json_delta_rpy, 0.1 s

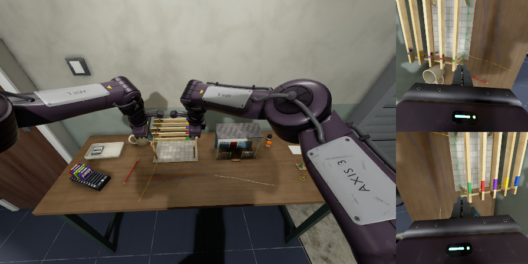R 678 -2 201, 25 9 -96, 97 0 25, 2. L 675 197 206, 26 -8 -96, -97 0 -26, 2. Camera 143 -2 676, 77 -3 -64, -4 -100 0

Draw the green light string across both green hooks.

{"right": {"position": {"x": 4.7, "y": 1.8, "z": -3.3}, "rotation": {"roll": -0.8, "pitch": 0.0, "yaw": -0.2}, "grip": 0.04}, "left": {"position": {"x": 4.9, "y": -1.8, "z": -3.6}, "rotation": {"roll": 0.8, "pitch": 0.1, "yaw": 0.1}, "grip": 0.04}}
